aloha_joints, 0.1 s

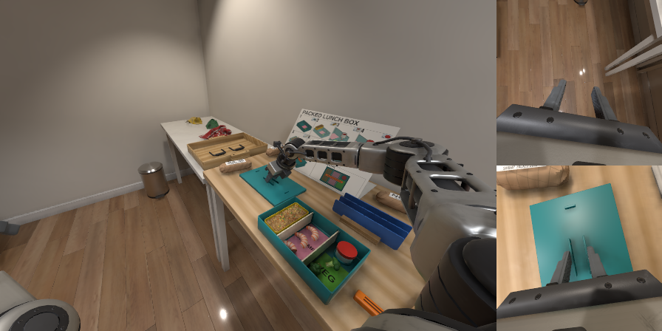R joints 84 67 -97 77 -96 47 12, 567 -461 887, 51 1 -86, 1 -100 0, 31. L joints 59 -18 35 92 -23 -109 134, 587 266 1009, 52 -15 -84, -27 -96 0, 49. Torso joints 394. Base. Camera 116 -49 1293, 73 -47 -49, -54 -84 0
[1.029, -0.313, 0.615, 1.604, -0.396, -1.896, 2.333, 0.44, 1.460, 1.176, -1.687, 1.341, -1.668, 0.824, 0.204, 0.28, 0.394, 0.000, 0.000, 0.000]

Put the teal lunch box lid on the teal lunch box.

[1.029, -0.313, 0.615, 1.604, -0.396, -1.896, 2.333, 0.44, 1.477, 1.182, -1.680, 1.349, -1.665, 0.849, 0.202, 0.00, 0.394, 0.000, 0.000, 0.000]
